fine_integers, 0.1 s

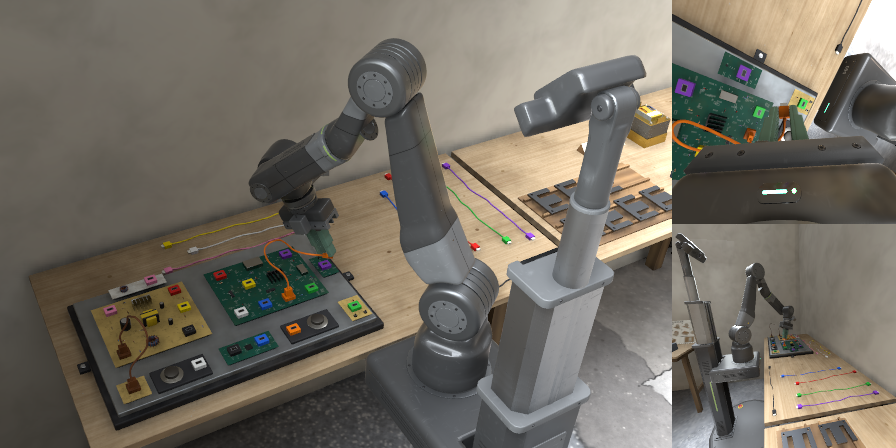R 380 103 144, -25 -31 -92, -80 -48 37, 15. Base. Camera -761 731 1206, 69 -39 -61, -48 -88 2
38030,10295,14369,24035,-13205,-975,1495,0,0,0

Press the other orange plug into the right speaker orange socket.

37067,12826,15138,25277,-11627,-1956,0,-4,-8,1
